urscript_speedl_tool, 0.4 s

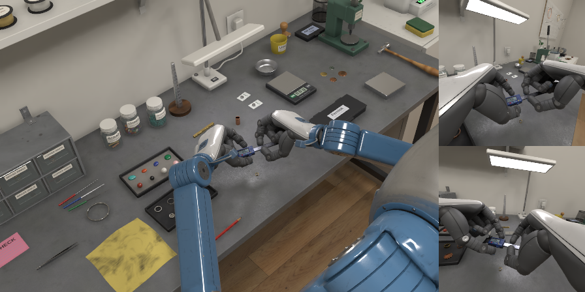R 47 1017 1013, -61 79 8, -29 -32 90, 0, tips 25 51 155, 26 78 157, 9 64 89, -14 61 79, -31 60 72. L 1 1012 994, 61 72 33, 24 24 -94, 18, tips 21 -39 176, 22 -95 178, 9 -62 102, -14 -57 91, -31 -57 80. Camera 1102, -5 70 71, 100 7 0

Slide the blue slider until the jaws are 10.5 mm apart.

speedl(in_tool([-0.006, -0.001, 0.003, 0.04, 0.00, 0.04]), a=5) # right
rq_move(255) # right
set_thumb([0.000, 0.000, 0.000]) # right
set_index([0.000, 0.000, 0.000]) # right
set_middle([0.000, 0.000, 0.000]) # right
set_ring([0.000, 0.000, 0.000]) # right
set_little([0.000, 0.000, 0.000]) # right
speedl(in_tool([-0.003, -0.001, -0.077, 0.00, 0.00, 0.00]), a=5) # left
rq_move(210) # left
set_thumb([-0.001, 0.013, 0.000]) # left
set_index([-0.002, -0.011, 0.000]) # left
set_middle([0.000, 0.000, 0.005]) # left
set_ring([0.000, 0.001, 0.004]) # left
set_little([0.000, 0.000, 0.006]) # left
